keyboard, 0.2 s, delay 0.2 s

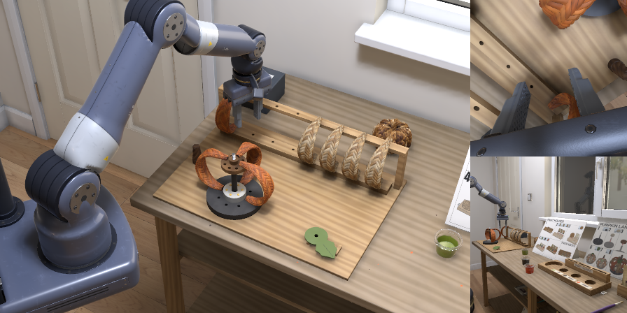R 8 1229 1469, 0 100 0, -84 0 -54, 47. Base. Camera 2115, -1 68 73, 100 2 0

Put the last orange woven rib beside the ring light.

> a12 r8 w11 q22
